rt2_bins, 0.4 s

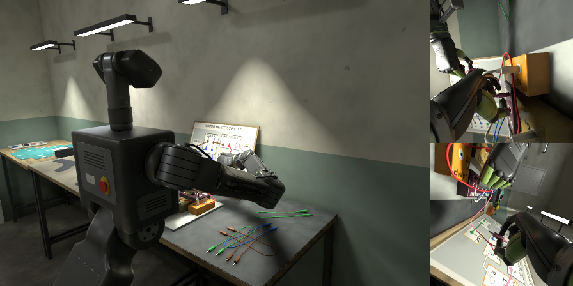R 600 118 163, 71 55 -44, -57 81 11, 1, tips 19 34 106, 20 55 108, 7 45 63, -10 43 56, -22 42 51. L 467 178 64, 56 54 -62, -75 65 -11, 12, tips 17 -28 106, 17 -66 108, 6 -43 75, -10 -40 67, -21 -39 60. Base. Camera -388 -733 564, 72 66 -21, 67 -74 -4

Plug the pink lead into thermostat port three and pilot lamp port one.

0 128 128 128 128 128 128 255 128 128 128 128 128 128 128 128 128 128 128 128 128 128 128 122 124 159 134 122 92 223 128 128 128 128 128 128 128 128 128 128 128 128 128 128 128 128 128 128
